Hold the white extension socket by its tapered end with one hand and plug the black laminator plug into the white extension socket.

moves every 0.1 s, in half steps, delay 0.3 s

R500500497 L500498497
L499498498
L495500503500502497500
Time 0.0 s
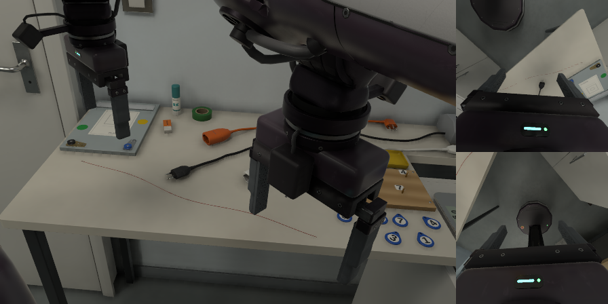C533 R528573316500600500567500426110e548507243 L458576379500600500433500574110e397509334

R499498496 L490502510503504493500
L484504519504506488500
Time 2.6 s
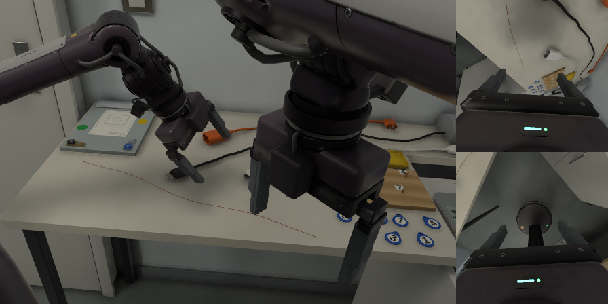C533 R528573316500600500567500426110e548507243 L502608403553584512539464584110e398569372

R500500497 L500498497500502500500
R501504504506490501500e500500497 L508500501504510502500
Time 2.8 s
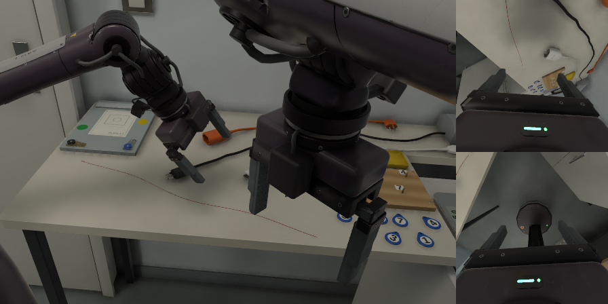C533 R528573316500600500567500426110e548507243 L502608403553584511539464584110e398569372

R502508516510476503500e501498492 L516504508509520506500
R504512527513462505500e510502493 L526508516517530510500
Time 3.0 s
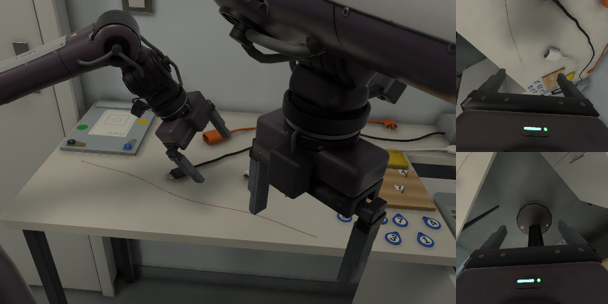C533 R528573316500600500567500426110e548507243 L502608403553584511540464584110e399569372

R503516535518452504500e521512495 L532510521521538512500e552494522
R502518538521448505500 L532512521522542514500e552486522
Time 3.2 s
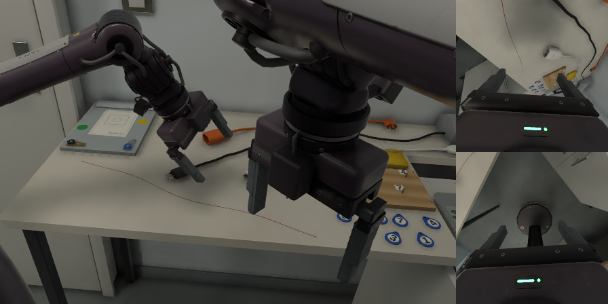C533 R528574319498600504576504435110e548507241 L504609405552585510549461578110e401570374

R502518538520448508500 L529510521522544514496e550480516
R501516536520448508500e533528506 L527510520522544514500e549474514
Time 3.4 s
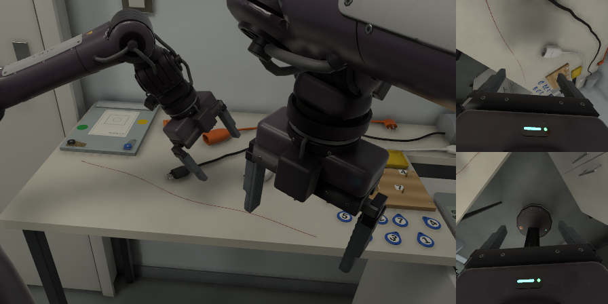C533 R528576322496600509584508446110e550508241 L507610407550586509559459569110e407569376

R501516536521448505494 L527510520522542514488e547468511
R501514536521448505500 L526510519522542514500e547466508
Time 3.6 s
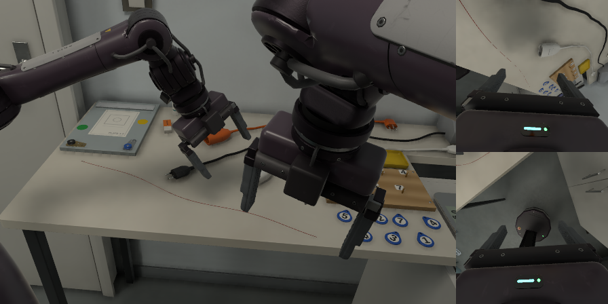C533 R529578327491598515593514465110e554510240 L511611409546588508572457555110e412567378

R501516536519448506484 L522510517522542514493e543472506
R500516534519450506500 L520510515523542511500e541468503
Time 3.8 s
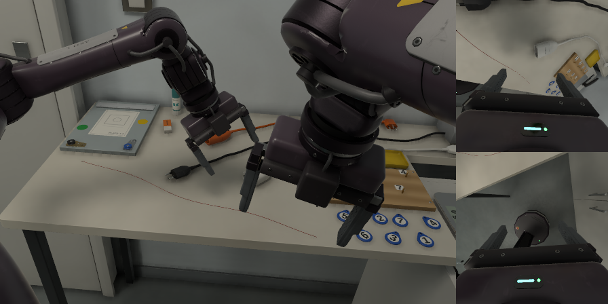C533 R529580331485597520597518486110e557513241 L514613412543590508582458538098e417563379

R500516534522450507476 L522512517523542511492e543470502
R501516536530454504500 L519512516522542514500
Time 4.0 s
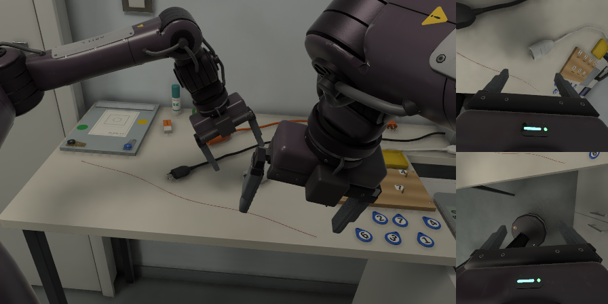C533 R529582335478595523598520507108e559515242 L516614414539592508589460521091e422560380

R502514538539458499490 L516512513522542514493
R503514539542462497500 L515512511522544514500
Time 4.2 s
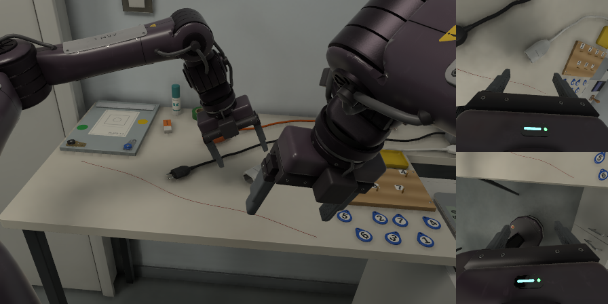C533 R529584340471592525594522527084e561517243 L519616416537592510593463503083e426557380

R502514538543464499490 L514512510522544514492
R501512539542464500500 L513512511522542514500
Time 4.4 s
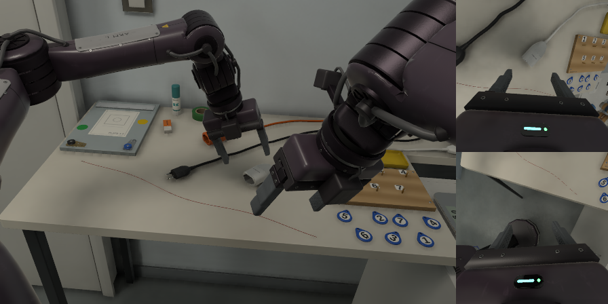C533 R529586344467588533588517545074e564520242 L521617418533594511594468485076e430555380

R502512538542462500495 L511514509522542514496
R501512539543462499500 L511512509522544514500
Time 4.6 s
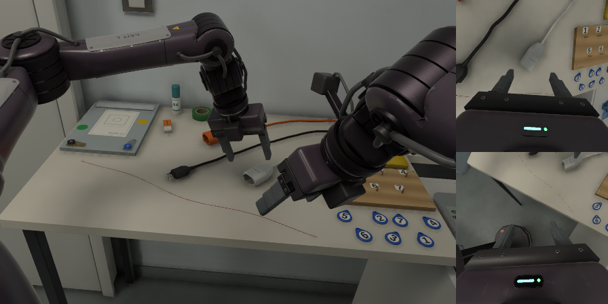C533 R530588350460581543578505562064e567524242 L523619420530594514590478462068e434554380

R501512536543464499500 L509512509521542512500
R501510529536470499500e514532512 L505510504519536509500
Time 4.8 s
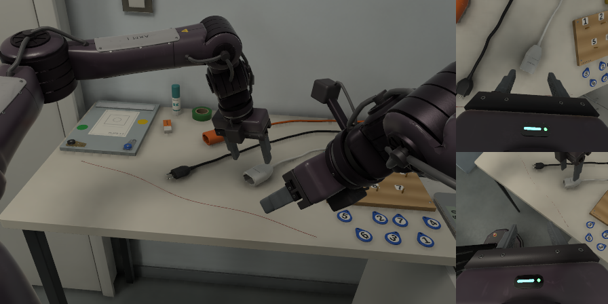C533 R530589354455576548571497571059e570528242 L524621421528595517585484450064e437554380

R499508520527476500500 L503508500516528508500
R497502510516486498500 L502504499509516506500
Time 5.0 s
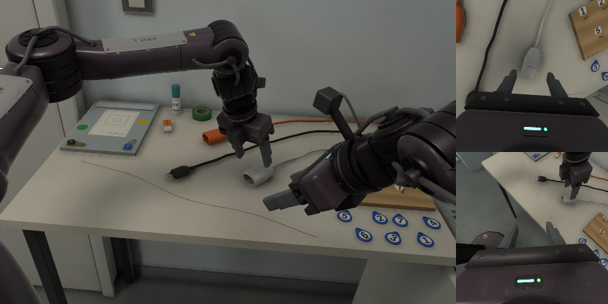C533 R530591359447566553558482580059e573533243 L525623423526594520574494433064e439553380

hold
hold
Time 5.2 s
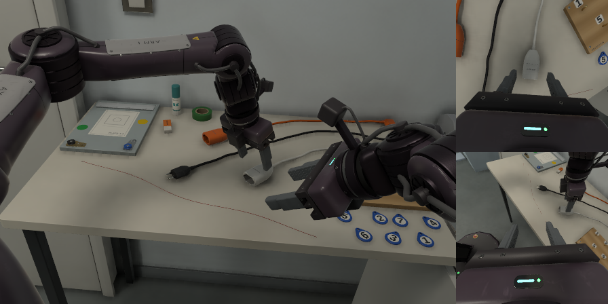C533 R530592361443562554552476582059e574536244 L525623423525594522569499427064e439553380

R499498496501500502500
hold
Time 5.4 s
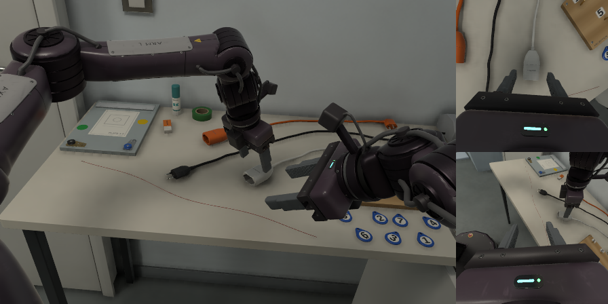C533 R530592361443561555551474582059e574536244 L526624423525594523567500426064e440553380

hold
hold
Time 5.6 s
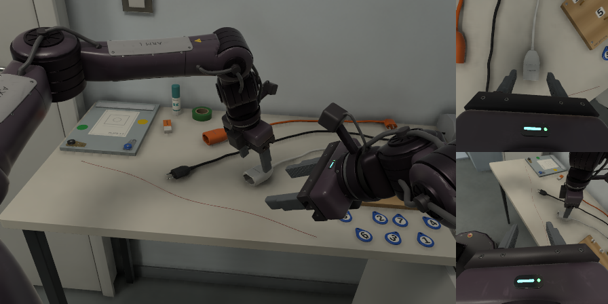C533 R530592361442561555551474582059e574536244 L526624423525594523567500426064e440553380

hold
R498496494 L498496494
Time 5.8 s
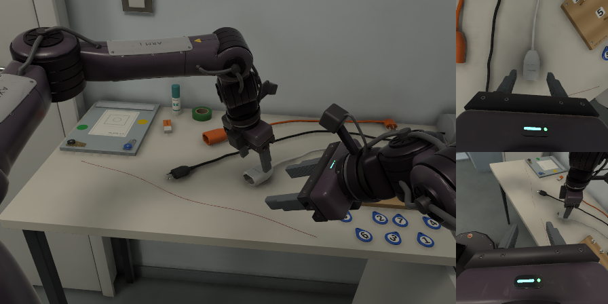C533 R530592361442560555551474582059e574536244 L526624423525594523567500426064e440553380

hold
hold
hold
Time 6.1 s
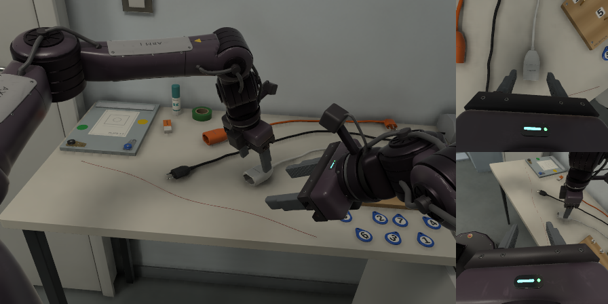C533 R530591361442560555551474582059e574536244 L525624423525594523567500426064e439553380

L499518498
L497540500500498500500e508512501
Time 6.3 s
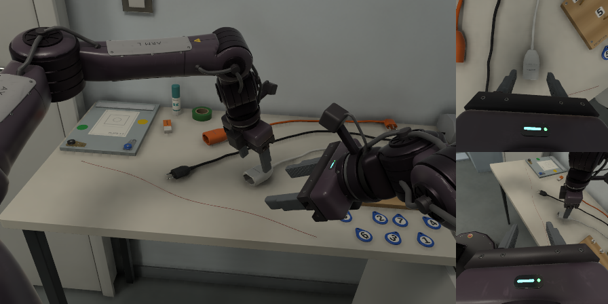C533 R530591361442560555551474582059e574536244 L525623423525594523567500426064e439553380

L497546500502496499500
L499540498
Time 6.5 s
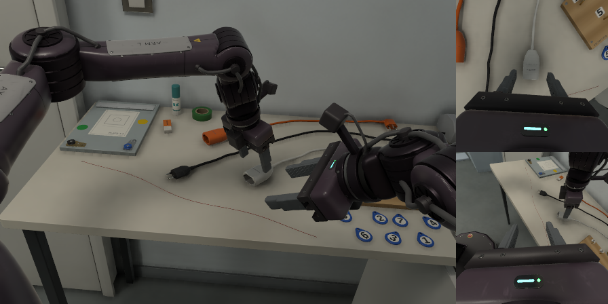C533 R530591361442560555551474582059e574536244 L525625423525594523567500426064e439554380

L500528497
L500518497500500500500
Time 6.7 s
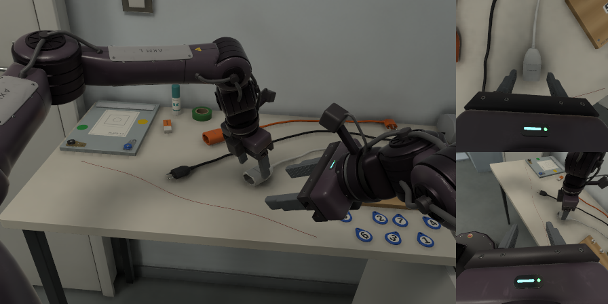C533 R530591361442560555551474582059e574536244 L525630423525594524568500427064e439555380

hold
hold
